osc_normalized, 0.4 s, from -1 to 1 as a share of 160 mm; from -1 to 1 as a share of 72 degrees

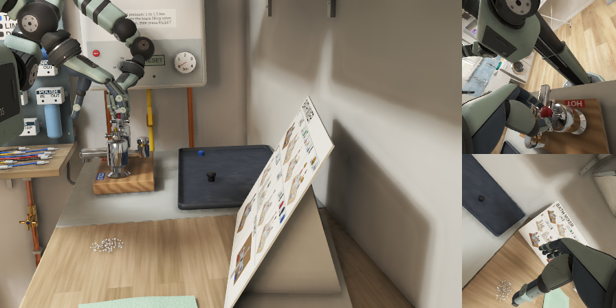R 402 -209 248, 0 0 -100, 100 0 0, 81, tips 13 -10 103, 18 89 104, 3 90 105, -11 90 102. L 335 260 161, 1 1 -100, 59 81 1, 11, tips 13 -23 104, 13 -54 105, 5 -38 53, -8 -37 47. Base. Camera 663 -1212 433, -1 97 -26, 100 0 -2

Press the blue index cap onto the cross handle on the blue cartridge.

[0.000, 0.000, 0.000, 0.000, 0.000, 0.000, -1.00, 0.000, 0.000, 0.000, 0.000, 0.000, 0.000, 0.000, 0.000, 0.000, 0.000, 0.000, 0.000, 0.008, 0.007, 0.090, 0.000, 0.000, 0.000, 0.65, 0.000, 0.000, 0.000, 0.000, -0.009, 0.000, 0.000, 0.013, 0.038, 0.000, 0.006, 0.026, 0.000, 0.000, 0.000]
